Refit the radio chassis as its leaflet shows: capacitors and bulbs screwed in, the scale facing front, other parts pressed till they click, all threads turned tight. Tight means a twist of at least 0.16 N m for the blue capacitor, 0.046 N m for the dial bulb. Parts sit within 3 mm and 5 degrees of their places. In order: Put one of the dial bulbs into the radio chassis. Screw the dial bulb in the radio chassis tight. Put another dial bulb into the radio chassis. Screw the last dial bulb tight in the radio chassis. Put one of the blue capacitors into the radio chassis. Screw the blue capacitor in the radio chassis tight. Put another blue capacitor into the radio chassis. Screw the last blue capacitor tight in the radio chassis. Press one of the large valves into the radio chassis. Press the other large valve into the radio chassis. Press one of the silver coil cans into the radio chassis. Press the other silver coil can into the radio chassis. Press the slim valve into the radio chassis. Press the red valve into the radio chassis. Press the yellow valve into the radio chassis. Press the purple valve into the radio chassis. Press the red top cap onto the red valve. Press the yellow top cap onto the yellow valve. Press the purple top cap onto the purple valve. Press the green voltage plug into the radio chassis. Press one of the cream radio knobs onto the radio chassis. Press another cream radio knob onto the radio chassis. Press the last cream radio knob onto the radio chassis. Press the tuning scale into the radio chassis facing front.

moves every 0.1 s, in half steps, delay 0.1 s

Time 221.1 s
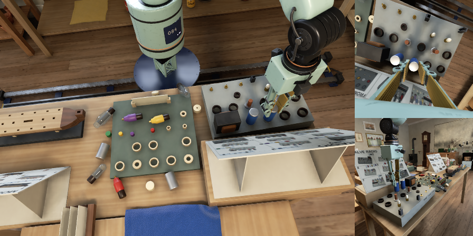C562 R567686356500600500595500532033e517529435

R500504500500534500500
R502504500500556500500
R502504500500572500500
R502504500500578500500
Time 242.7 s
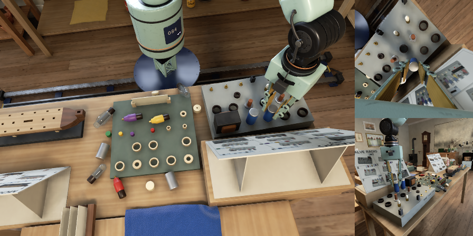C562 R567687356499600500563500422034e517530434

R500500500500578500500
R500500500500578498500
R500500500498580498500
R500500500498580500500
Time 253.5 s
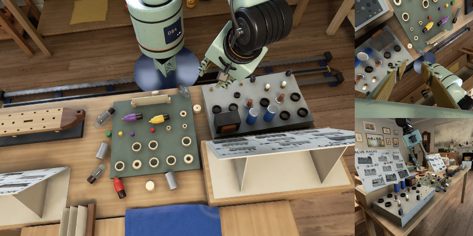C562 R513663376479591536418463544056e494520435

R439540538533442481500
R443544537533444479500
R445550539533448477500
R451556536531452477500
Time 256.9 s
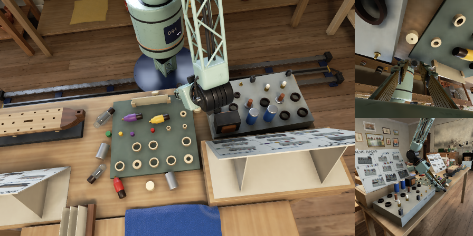C562 R489708393472577558410500457041e493546408

R500500500500500500490
hold
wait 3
R500490500
R502476500
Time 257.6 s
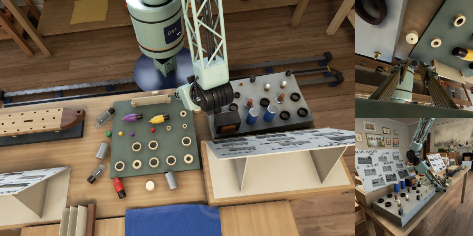C562 R489708393472577558410500457041e493546408

R504454499500500498500
R508436501499498494500
R522414500496494486500
R540400500491490479500
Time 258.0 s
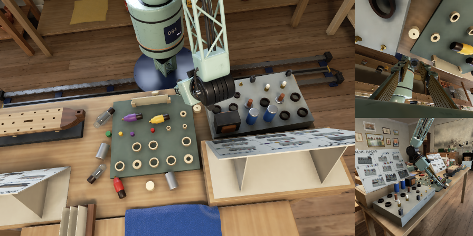C562 R490699393474578557410501457041e492539413

R561400500487486470500
R581412499484482462500
R598428492479478457500
R611440482474476453500
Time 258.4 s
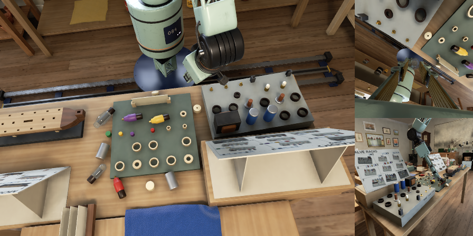C562 R503678393485588545417514445041e489520433

R617454473473478456500
R620468465471480458500
R623480458472480462500
R622488452470482466500
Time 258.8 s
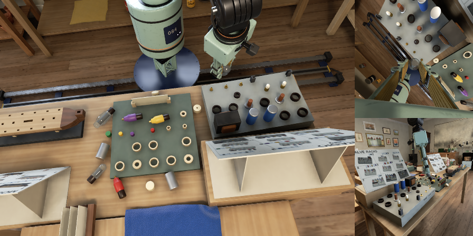C562 R525668389503596528433522430041e489509449

R622494450471484470500
R622498450472486474500
R622506452474486476500
R622510452474486478500
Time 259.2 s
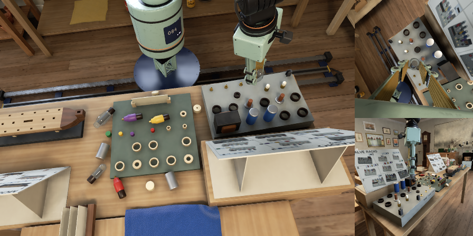C562 R554665377521597509450518415041e495509452

R618516455474488480500
R615520459475492482500
R602524466477494483500
R585528474482494487500
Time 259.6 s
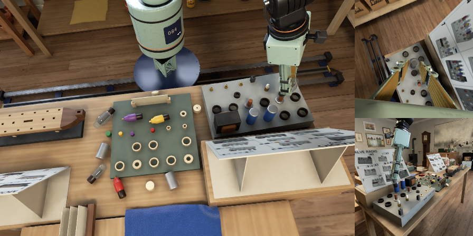C562 R580668368532595495460509409041e505514450

R568532481486494488500
R552534484489496492500
R535538488491498493500
R521540495
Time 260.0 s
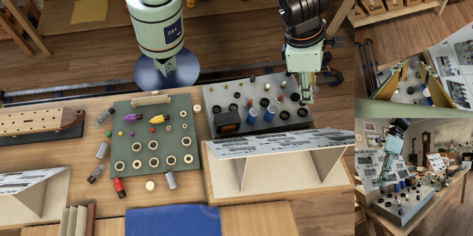C562 R595674363538592488465502406041e513519447

R510534496
R504526499
R500512500
hold
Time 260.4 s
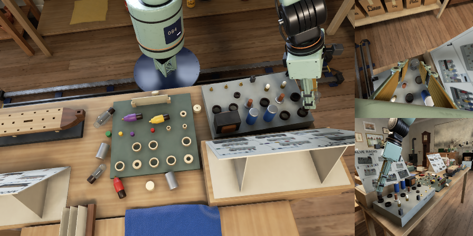C562 R598681362539591486465500406041e516522444

R498502500
hold
hold
hold
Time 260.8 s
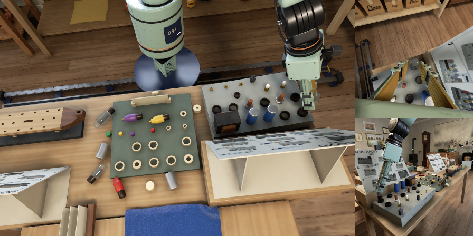C562 R598682362539591486465500406041e516523444

hold
R500502500498500500500
R500506498496500501500
R499508496496500501500
R499510496
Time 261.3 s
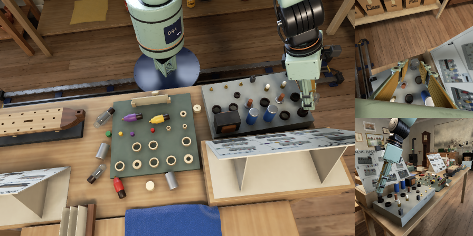C562 R598683362539591484465499406041e517523444

R500510498
R500510500
R500508500
R500508500
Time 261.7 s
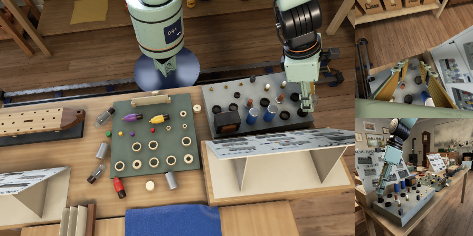C562 R598685362539591484465498406041e517524443

R500508500
hold
hold
R500500500
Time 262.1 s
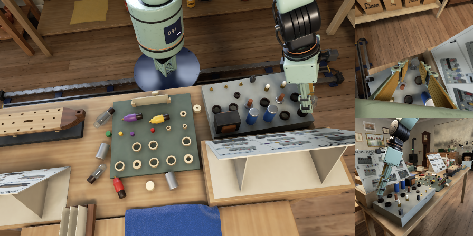C562 R598686362539591484465498406041e518524442

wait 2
R502506500
R502512500
R500518500
R500524500
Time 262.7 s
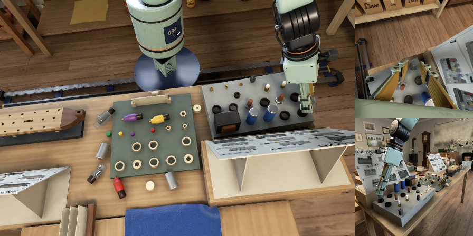C562 R598687362539590483465498406041e518525442

R500528500
R502530500
hold
hold
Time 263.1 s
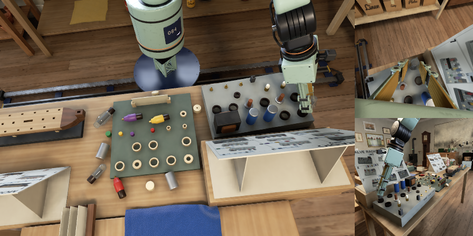C562 R598687362540590483465498406041e518525442

hold
R502518500
R502506500
R502500500
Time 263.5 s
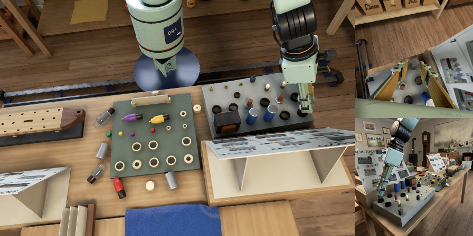C562 R598687362540590483465498406041e518525442

R502498500
R502496500
hold
hold
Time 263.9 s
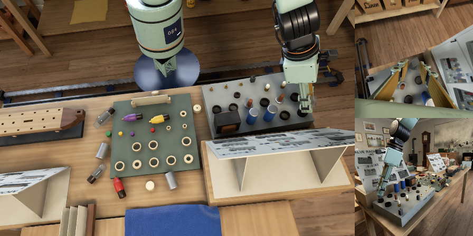C562 R598687362539591483465498406041e518525442

R500500500
hold
R500500500500500500500
hold
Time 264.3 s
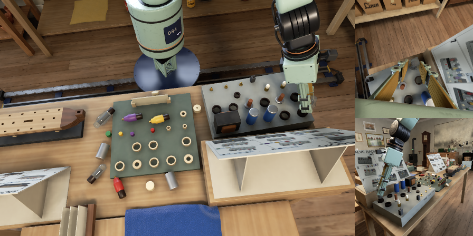C562 R598687362539591483465498406041e518524442

R500500500500500500511
hold
hold
hold
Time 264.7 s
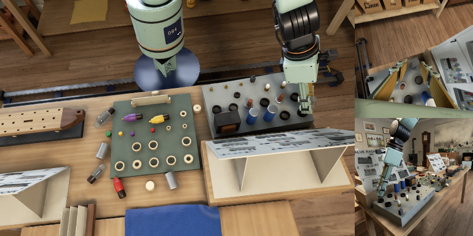C562 R598687362539591483465498406052e518524442

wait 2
R498490502
R494476503
R483456507
R471446507500498500503
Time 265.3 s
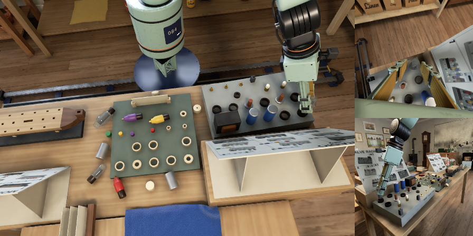C562 R597684362539591483465498406052e517523444

R448436504498496502500
R427434498497494505500
R404436493497492507500
R389446489496490511500
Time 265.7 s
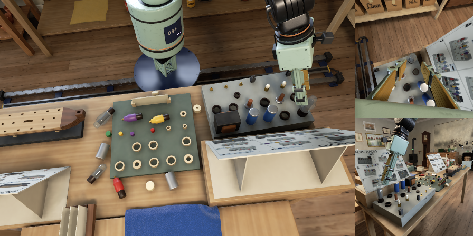C562 R587671363538591482467495406055e507514451

R378456485494486513500
R374464488492484513500
R373470488492486515500
R373474492494486515500
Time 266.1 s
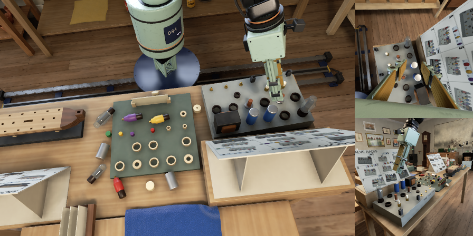C562 R561660360535592480477488403055e492506457

R371478490495484517500
R367482493495482519500
R370484496495482519500
R368486499495482519500
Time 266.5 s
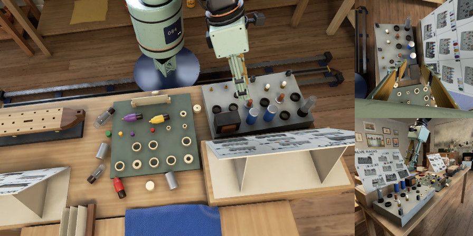C562 R533655359529593479491481402055e479500462

R368490501495482519500
R367494503495482521500
R367498503496480523500
R367498503498480523500
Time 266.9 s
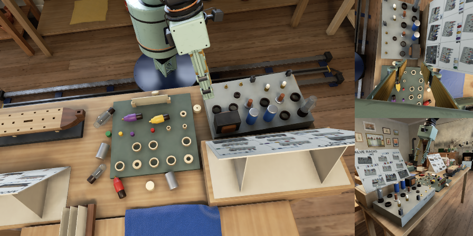C562 R508653359523595478505476403055e468497467

R367502503498480523500
R367506503500478522500
R369508503500476522500
R367512503502476524500
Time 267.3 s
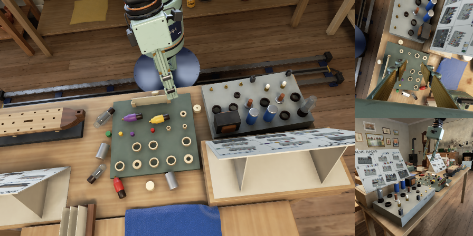C562 R476652360513597478527475407055e459495469

R367516505502476524500
R369522503504476524500
R371528502504476524500
R371534502505476521500
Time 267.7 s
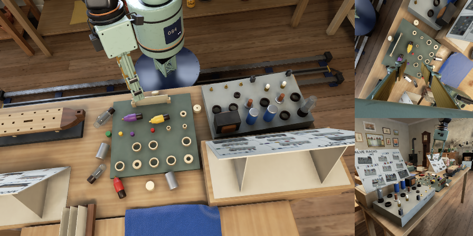C562 R447655361505598480547480414055e451496467

R373542506505476521500
R378548507505478521500
R388558510507480519500
R400564510507482517500
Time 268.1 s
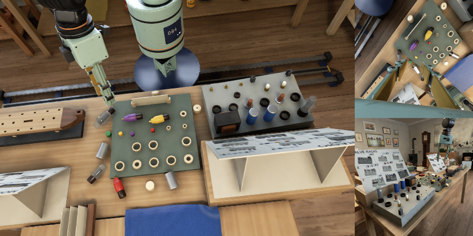C562 R421664362497599484564490424055e441500460

R424570508504486514500
R447568508504490512500
R468566503502494510500
R484562503
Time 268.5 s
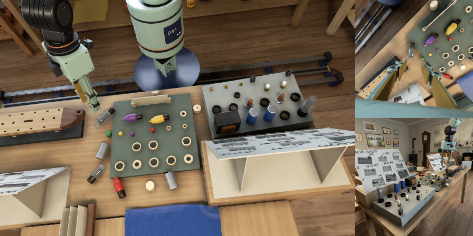C562 R403678364492599487573497432055e432506450

R494560501
R498558500
R500556500500500502500
R500550500
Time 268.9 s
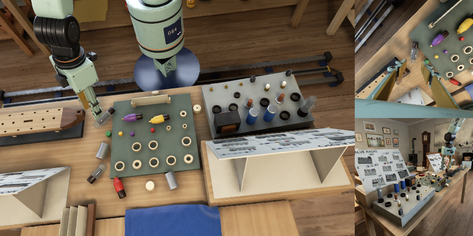C562 R401692364490599487574499432055e430512441

R502540500
R500524500
R500510500
hold
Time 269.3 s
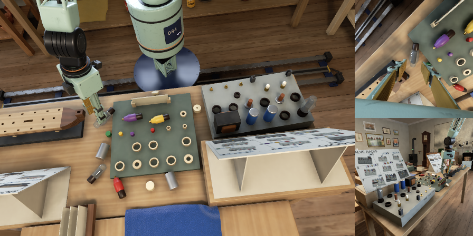C562 R401700364489599488574500433055e428517435

hold
hold
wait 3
R500506502
R500512502498498502500
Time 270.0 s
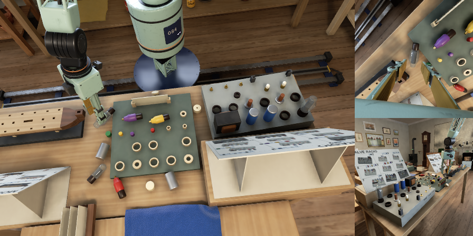C562 R401701364489599487574500433055e428517435

R500524502
R501532504496500503500
R500538502498500502500
R500534502
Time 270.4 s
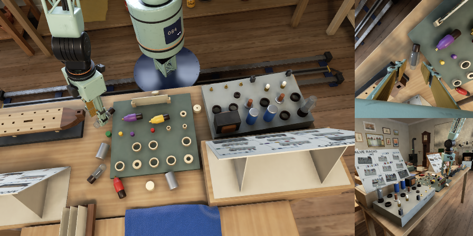C562 R401707365487598486574500433055e428519432

R500526500
R500514500
R500506500
hold
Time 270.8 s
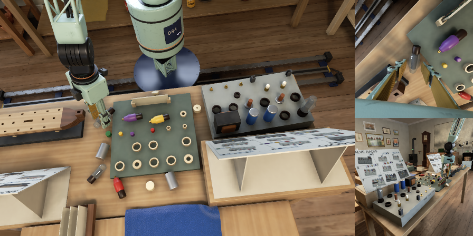C562 R402711365487598486575500433055e427523428

hold
R500500500500500500460
R500500500500500500460
R500500500500500500460
R500500500500500500460
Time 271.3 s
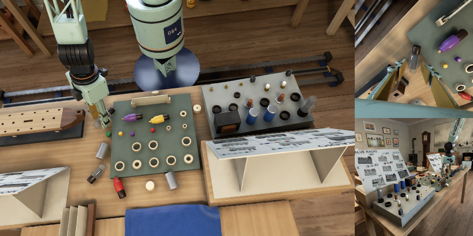C562 R401711365487598486575500433051e427523428

R500500500500500500490
R500500500500500500490
R500500500500500500490
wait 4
R503490504
R505478505
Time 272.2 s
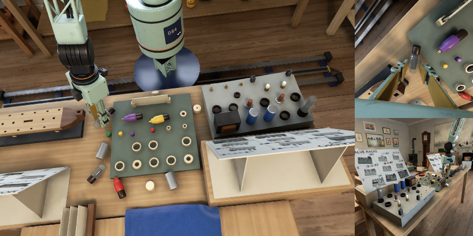C562 R401711365487598486575500433041e427523428

R510458511
R516442512
R535428503
R554426485500500502500
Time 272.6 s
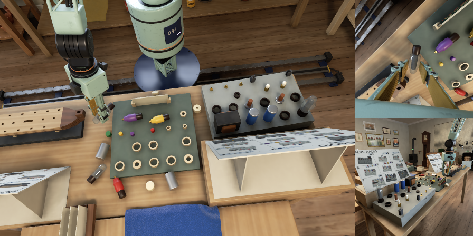C562 R404703367487598485575500433041e430517435

R579434463501500504500
R597448446501500504500
R607466436499500504500
R611480436497500505500
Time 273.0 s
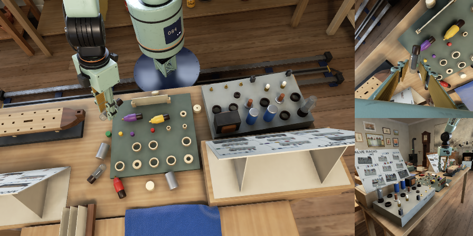C562 R417690362485598485574501433041e443510441

R616492437492498503500
R616502441490498504500
R611512446490498504500
R604522453490500502500
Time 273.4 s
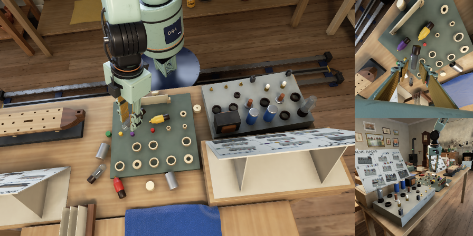C562 R441686348480596483574504433041e459513436

R589528463490500500500
R573530472490498500500
R555532479
R544532485496498499500
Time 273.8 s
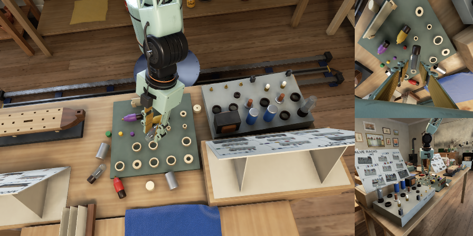C562 R463691338476594477574502432041e472519430

R531532489496500499500
R521532493496500499500
R514528496
R510524498
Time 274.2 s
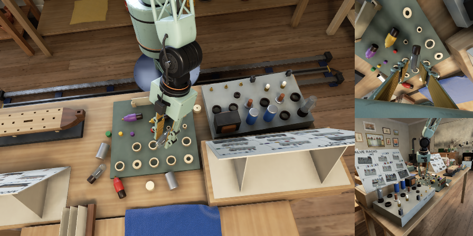C562 R471698335476594475574501432041e477524425

R506520499498500500500
R504520499
R502522500
R500522500
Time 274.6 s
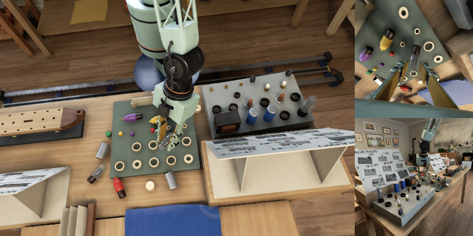C562 R472703335476593474574500433041e479527422

R500520500
R500516500
R500510500
R500506500
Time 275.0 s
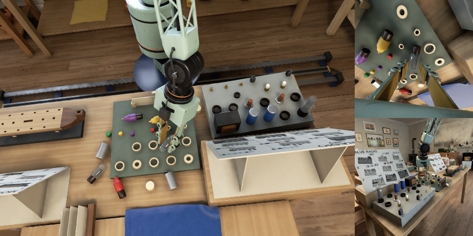C562 R472708335476593474574500433041e479529420

R500504500
hold
hold
R500500500
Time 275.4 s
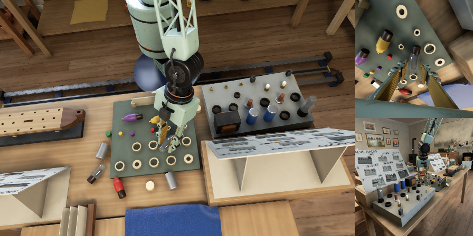C562 R472708335476593474574500433041e479529419

hold
hold
hold
R500500500500500500514
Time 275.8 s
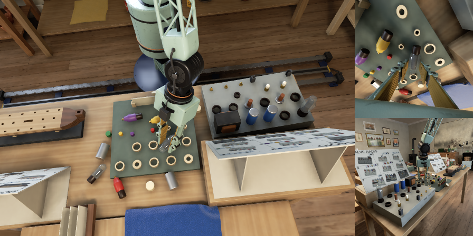C562 R472708335476593474574500433041e479529419

hold
hold
hold
hold
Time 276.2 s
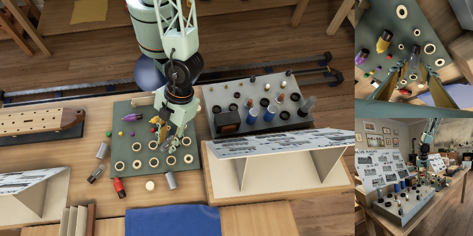C562 R472708335476593474574500433053e479529419

hold
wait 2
R500494500
R500482500
R500462500500504500500
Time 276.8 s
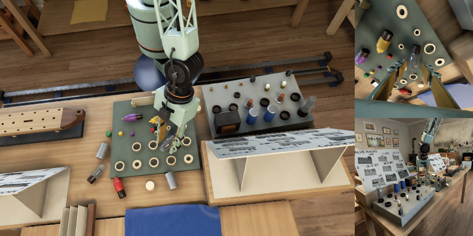C562 R472707335476593474574500433055e479529420

R500448498500510498500
R498452500500526498500
R498466500502544498500
R500476498501556496500
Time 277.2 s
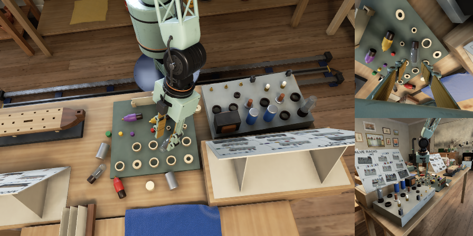C562 R472697335474594476564498423055e478524425

R498480498501562496500
R498484498502564498500
R498486500504566497500
R498490500504566497500
